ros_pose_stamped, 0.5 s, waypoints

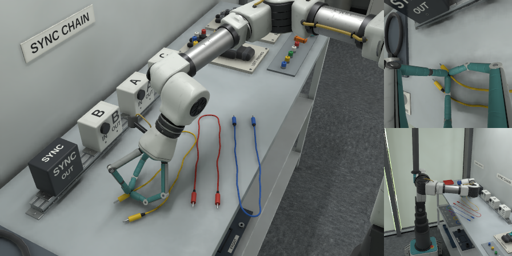R 545 180 4, 27 48 -83, -41 -72 -56, 4, tips 0 -7 165, 8 4 167, -8 4 167. Base. Camera 90 590 714, 42 -64 -64, -84 -55 0
pose: {position: {x: 0.5448, y: 0.1798, z: 0.0044}, orientation: {x: -0.925, y: 0.245, z: -0.074, w: 0.281}}
gripper: {position: 0.0041}
thumb: {thumb_x: 0.0000, thumb_y: -0.0071, thumb_z: 0.1653}
index: {index_x: 0.0085, index_y: 0.0040, index_z: 0.1671}
middle: {middle_x: -0.0080, middle_y: 0.0039, middle_z: 0.1668}
base: {forward: 0.0000, left: 0.0000, turn_left: 0.000}

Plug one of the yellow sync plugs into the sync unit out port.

pose: {position: {x: 0.5629, y: 0.1951, z: 0.0503}, orientation: {x: -0.863, y: 0.380, z: -0.117, w: 0.313}}
gripper: {position: 0.0000}
thumb: {thumb_x: 0.0000, thumb_y: -0.0022, thumb_z: 0.1632}
index: {index_x: -0.0001, index_y: -0.0002, index_z: 0.1628}
middle: {middle_x: 0.0004, middle_y: 0.0001, middle_z: 0.1634}
base: {forward: 0.0001, left: -0.0003, turn_left: 0.000}
